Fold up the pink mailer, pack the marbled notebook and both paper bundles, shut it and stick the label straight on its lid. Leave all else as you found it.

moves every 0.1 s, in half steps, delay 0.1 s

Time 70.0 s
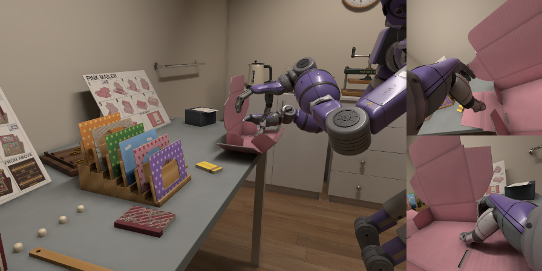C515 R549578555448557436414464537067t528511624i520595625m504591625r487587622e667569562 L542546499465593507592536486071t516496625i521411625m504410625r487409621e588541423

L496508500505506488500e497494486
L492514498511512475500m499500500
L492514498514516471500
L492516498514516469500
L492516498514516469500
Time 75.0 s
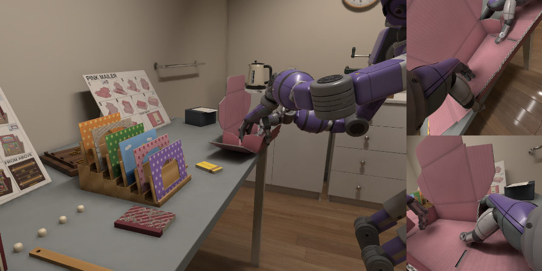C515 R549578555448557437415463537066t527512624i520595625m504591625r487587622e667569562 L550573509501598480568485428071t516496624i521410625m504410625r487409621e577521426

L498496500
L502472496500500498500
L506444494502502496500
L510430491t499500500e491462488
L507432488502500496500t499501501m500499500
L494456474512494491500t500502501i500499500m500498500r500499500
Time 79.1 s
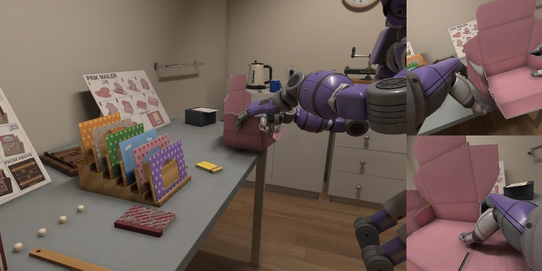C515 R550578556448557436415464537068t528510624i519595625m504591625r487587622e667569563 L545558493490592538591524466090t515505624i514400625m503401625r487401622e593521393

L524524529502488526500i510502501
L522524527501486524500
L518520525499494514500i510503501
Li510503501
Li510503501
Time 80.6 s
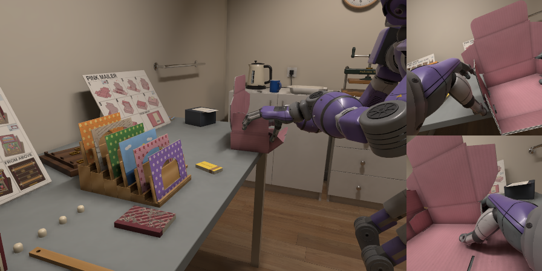C515 R549578556448557436414464537070t527508624i520594625m504591625r487587622e667568562 L550561498464584540587546481088t515505624i530403626m504401625r487401622e596534398

Li497500500
R500520492 L492500496497506490500i497500500
L485494491495514478500i497499500
R500518492 L483488487494518470500i497499500
L481486487496520468500i498498499
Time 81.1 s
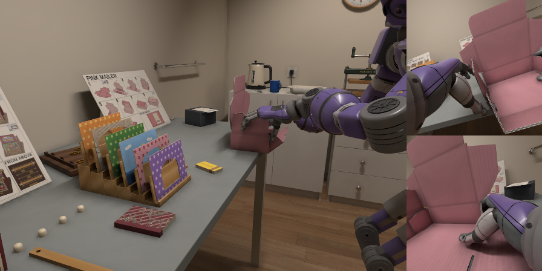C515 R550578556448557436414464537070t528508624i520594625m504591625r487587622e667568562 L549561497473588539589539475088t515505624i527403626m504401625r487401622e595530397

L481486489496520468500i496498499
L483488487496518468500
L481488483498518468500
L481492481502518468500
L478496475508516471500
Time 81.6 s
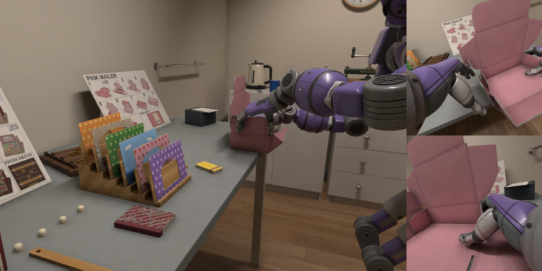C515 R550578556448557436414464537069t528508624i520594625m504591625r487587622e667568562 L545558493506593537590511458089t515505624i522401625m504401625r487401622e591518394

L478500469515510477500e505486488
L478504463519506481500e513490481
L478506463521502485500
R498518492 L484506475516500493500
L493506488
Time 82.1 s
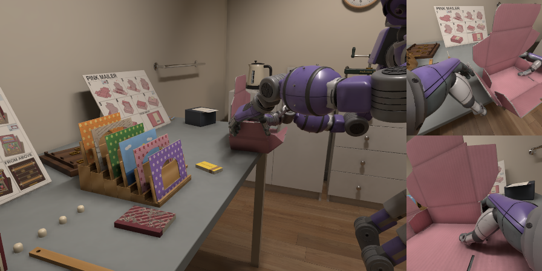C515 R550578555448557436414464537069t528508624i520594625m504591625r487587622e667568562 L540557485528583548587499450089t515505624i521401625m504401625r487401622e593515390

L498502498
hold
L500502500500500498500
R496518496
R494518498
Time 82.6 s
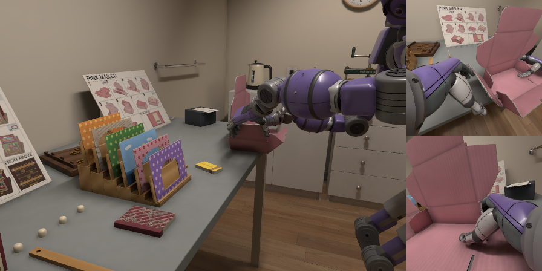C515 R550578555448557436414464537069t528508624i520594625m504591625r487587622e667569562 L540558484529581550587500450089t515505624i521401625m504401625r487401622e594515390

R492518502
R490518505
R492518504
hold
hold
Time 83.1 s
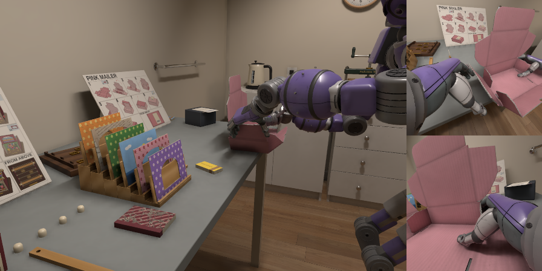C515 R548578556449557436414464537073t531504624i520593625m504591625r487587622e665568563 L540558484529581550587500450089t515505624i521401625m504401625r487401622e594515390

L519500511494492502500t500501500m500499500r500499500
L539498522486484505500t500502500i500498500m500498500r500497500
L548496527486480509500t500503500i499499501m500497500
L548498529487480511500i500497500
L546502527487480517500t501502499i500498499m500498500r500498500
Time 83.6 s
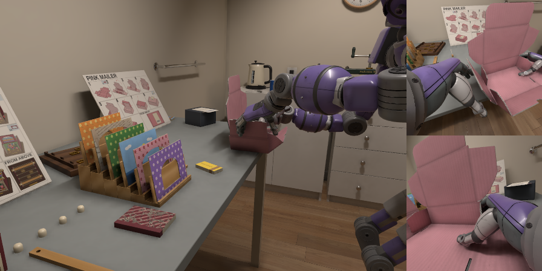C515 R548578556449557436414464537073t531504624i520593625m504591625r487587622e665568563 L548558488519587546592500461095t515508624i521398625m504399625r487398622e595514388

L542502530487482525500t501502499i500498499m500498500r500497500
L536506528492484529500
L532508526494486530500i501495498m500498500
L531512522494486530500t500501500i501494498e490538529
L529516520494486530500i502494498
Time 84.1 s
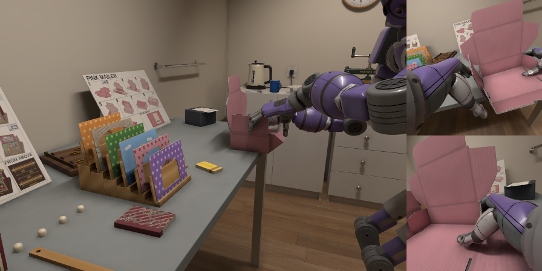C515 R548578556449557436414464537073t531504624i520593625m504591625r487587622e665568563 L557559494491591540595520475096t515510623i520398625m503396625r487395622e593521393

L527520518496484530500
L525520515498482528500
L519520515500480528500
L513520515499480524500
L507516510499486514500
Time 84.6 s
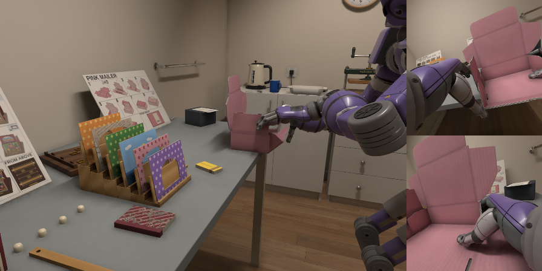C515 R548578556449557436414464537073t531504624i520593625m504591625r487587622e665568563 L563562498460585534589545491096t515511623i521394624m503395625r487395622e593535403

L502508504i501499500
Li501500500
hold
L496502502500500500500t500497501i500502501m501503500r500503500
L494502504500498502500i499504501
L490500507500496504500t500495501i499507501m500503500
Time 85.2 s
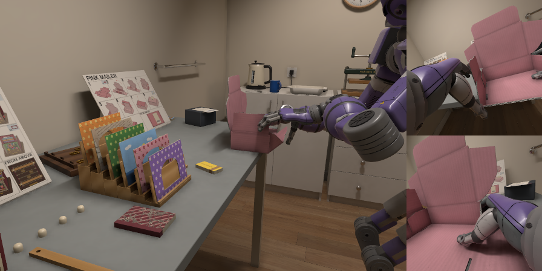C515 R548578556449557436414464537073t531504624i520593625m504591625r487587622e665568563 L563564499455583532587549495096t515510624i522394624m504396625r487396622e593539407

L488500509498494504500m500504500r500503500
L486500509498494504500t500499500i501500499m500506500r500505500
L485500509500494506500t500501500r500505500e493502520
L483498511500492506500i501499498m500505500r500505500
R498516500 L481498511498492504500t500498501i500498499m500501501
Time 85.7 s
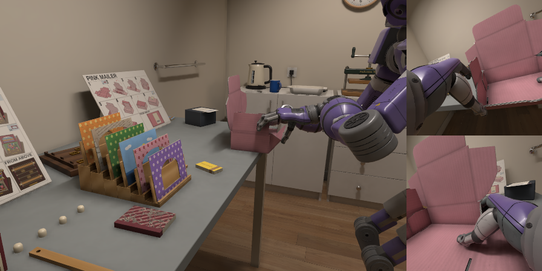C515 R548578556449557436414464537073t531504624i520593625m504591625r487587622e665568563 L560563500450581530585553499088t515507624i521405627m504403625r487402622e592541411

L479498513498492504500t500483502i500501500m500504500r500501500
L477498513498492504500t501467502i500509502m500507500
L477498513498494504500t502459499i500516503m500510500
L485498509500496504500m500507500
Lt502483496i500509499m500506499r500504500
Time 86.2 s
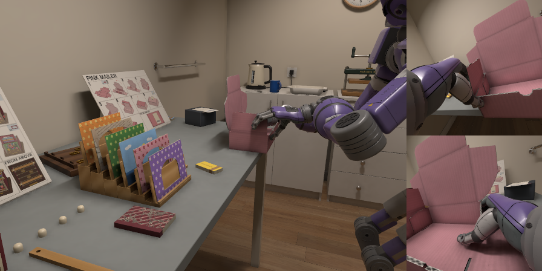C515 R548579557448557436414464537072t531505624i520594625m504591625r487587622e665568563 L555562503445580525583556505056t515483627i520412628m504412625r487405622e591542417

R500516498 Lt503483493i500518495m500518498r500510500
Lt502492496i501512496m500514499r500515500
R500518498 Lt501497498i501507497m500510500r500516500
L498500500500500500500t501500500i501504499m500506500r500517500
Lr500514500
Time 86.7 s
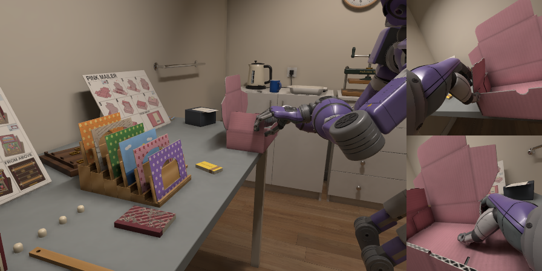C515 R548579557448557436415464538071t531507624i520594625m504591625r487587622e665568563 L554562503444579525582557506029t514471623i520424625m504430624r487420622e590543418

L500502502m500503500
hold
hold
Lt500499500i500502500
Lt500501500i500501500r500499500
Li500499500m500499500r500498500
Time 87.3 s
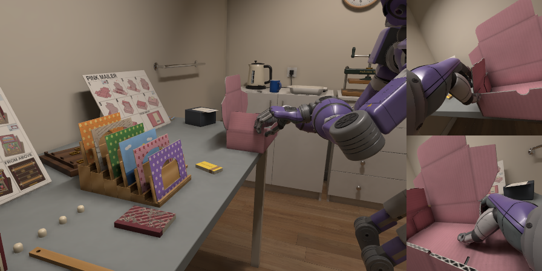C515 R548579557448557436415464538070t531507624i520594625m504591625r487587622e665568563 L554562503444579525582557506028t514472624i520424625m504434624r487434622e591543418

Lt500502500i500498500m500498500r500497500
Lt500503500i500498500m500497500r500497500
Lt500503500i501497500m500496500r500497500
Lt501512501i501491500m500488501r500488500
Lt501521501i502484500m500483501r500487500
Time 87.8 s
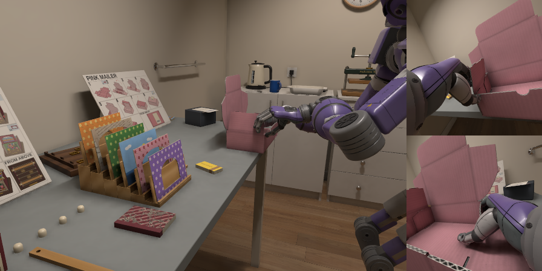C515 R548579557448557436415464538070t531507624i520594625m504591625r487587622e665568563 L554562503444579525582557506035t514476624i520421625m504430624r487430622e591543418

Lt502528499i502479498m500481500r500485501
Lt502523498i502481498m500487500r500486500
Lt501515498i501488498
Lt500501500
Lt499492502i499505502m500501500r500501500
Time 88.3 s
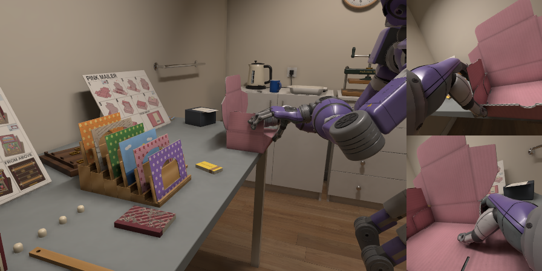C515 R548579557448557436415464538070t531507624i520594625m504591625r487587622e665568563 L554562504444579525582557506092t516509623i522395623m504409625r487408622e591543418

Lt500479503i499514504m500505500r500503500
Lt501469501i499521503m500508499
Lt501466498i499520502m500509499
Lt501477498m500505500
Lt501487497i500511498m500509500r500505500
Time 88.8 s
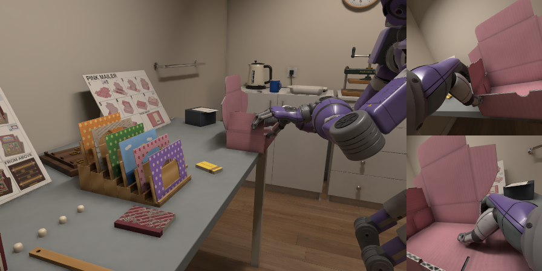C515 R548579557448557436415464538070t531507624i520594625m504591625r487587622e665568563 L554562503444579525582557506047t516478625i520415627m504417624r487411622e591543418

L496500502500502500500t500499499i501507498m500508500r500511500
L490500505500508500500t500504500i501503498r500514500
L484498505500512498500t500501500i501504499m500506500r500514500
L482498505500514498500t501500500i501502500
L482500505500514500500t501500500i501500500
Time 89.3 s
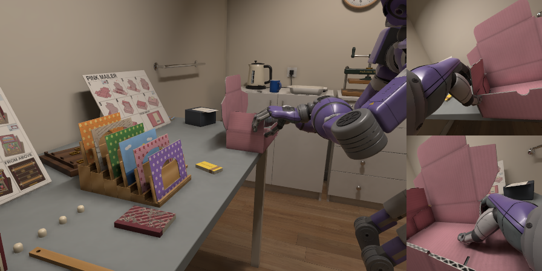C515 R548579557448557436415464538070t531508624i520594625m504591625r487587622e665568563 L552562504446579528583556501038t515478624i520422625m504428625r487427622e590541416

L482502505500512500500t500501500
L484502505500512500500m500499500
Lt500501500
R498518494
hold
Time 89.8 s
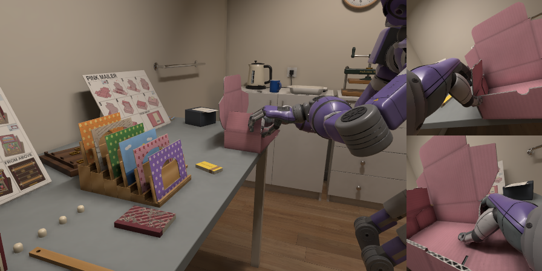C515 R548579557447557436415463538069t530509624i520594625m504591625r487587622e665568563 L550562504449579532583556494041t515481624i520423625m504429625r487430622e590538411

hold
L498502500i501498500
hold
R500518494
hold
L498502500
hold
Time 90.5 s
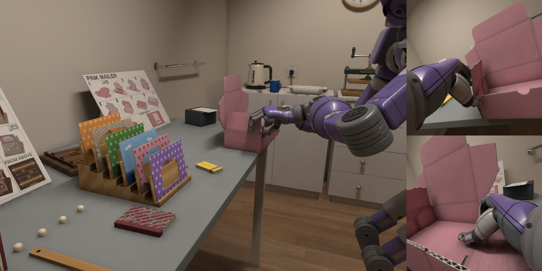C515 R548579557448557436415464538069t530509624i520594625m504591625r487587622e665568563 L550562504449579533583556494042t515481624i521421625m504429625r487430622e590538411

hold
hold
hold
Lt499504501i500496501m500495501r500494501
Lt499516502i500488502m500482502r500483502
Lt500521501i500479501m500474501r500474501
